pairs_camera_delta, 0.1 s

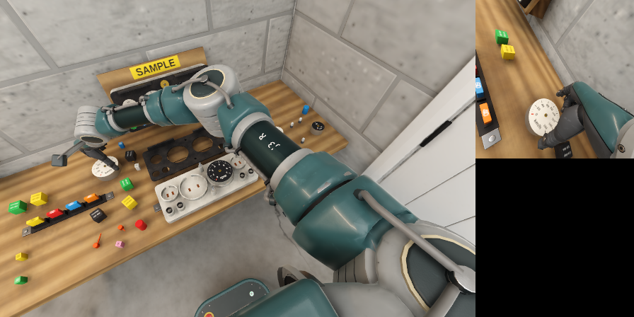R -432 6 666, 1 57 82, -90 -36 25, 67, tips 15 -9 124, 15 103 125, 6 44 74, -10 40 66, -22 39 60. Base. Camera 601, 0 -57 -82

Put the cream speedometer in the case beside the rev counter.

position x=+0 y=+3 z=+1 grip=-1 thumb thumb_x=+0 thumb_y=+0 thumb_z=+0 index index_x=+0 index_y=+0 index_z=+0 middle middle_x=+0 middle_y=+0 middle_z=+0 ring ring_x=+0 ring_y=+0 ring_z=+0 little little_x=+0 little_y=+1 little_z=+0 | base forward=+0 left=+0 turn_left=+0.0
